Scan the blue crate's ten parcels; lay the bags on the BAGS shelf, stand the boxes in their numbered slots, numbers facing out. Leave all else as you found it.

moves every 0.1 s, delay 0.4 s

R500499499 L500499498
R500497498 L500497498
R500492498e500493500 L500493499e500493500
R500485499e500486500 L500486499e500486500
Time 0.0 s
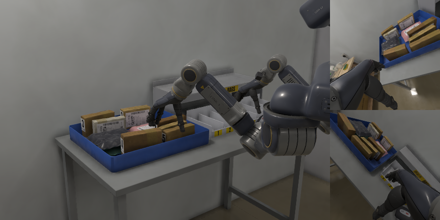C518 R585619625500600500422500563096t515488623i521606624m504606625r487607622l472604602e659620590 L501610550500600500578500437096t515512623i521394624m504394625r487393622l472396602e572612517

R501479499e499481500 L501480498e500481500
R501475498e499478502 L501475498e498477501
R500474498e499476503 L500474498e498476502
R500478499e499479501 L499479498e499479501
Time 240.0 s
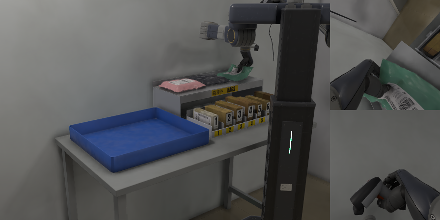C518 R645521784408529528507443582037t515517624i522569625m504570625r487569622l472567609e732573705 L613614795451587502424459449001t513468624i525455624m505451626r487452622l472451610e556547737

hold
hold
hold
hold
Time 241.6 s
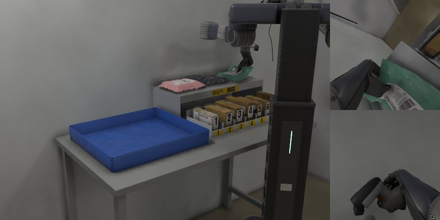C518 R645521784408529528507443582037t515517624i521569625m503570625r487569622l472567609e732573705 L613614795451587502424459449000t512467624i525455624m505451627r487452622l472451610e556547737

Lt501525498i498475496r503487498l501486497
Lt500508499i500488497m500493499r502492498l502493498
Lt501500500i500491498
Lt500496501i501494499
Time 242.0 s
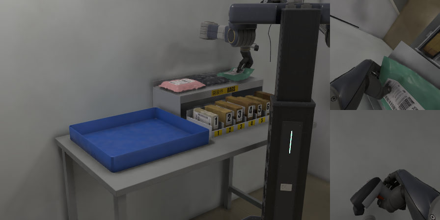C518 R645521784408529528507443582037t515517624i521569625m503570625r487569622l472567609e732573705 L613614795451587502424459449035t514480625i522431628m504429627r485426625l469424612e556547737

R500499499
Li501496500
L503500501i501497500
L506499503
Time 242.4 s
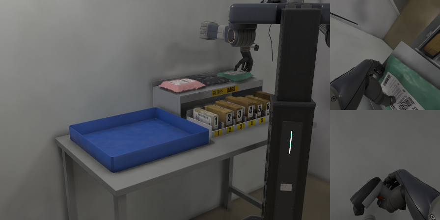C518 R645521784408529528507443582037t515517624i521569625m503570625r487569622l472567609e732573705 L613614795451587502424459449076t515500624i520409624m504409625r487410622l472408608e556547737

L510499506i501498501
L514498508
L514496508i500499501
L513493507500499499500i500501500e516496505
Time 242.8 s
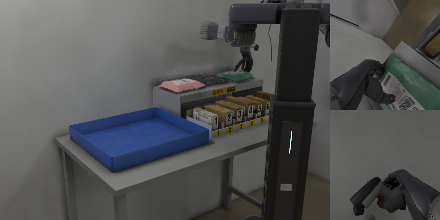C518 R645521784408529528507443582037t515517624i521569625m503570625r487569622l472567609e732573705 L614613795452588502424459449075t515498625i521407624m504409625r487409621l473409608e556547737

L510485506502498497500i500503500
L508477505503497495500i500503500
L505469503505495492500
L502466501505494491500
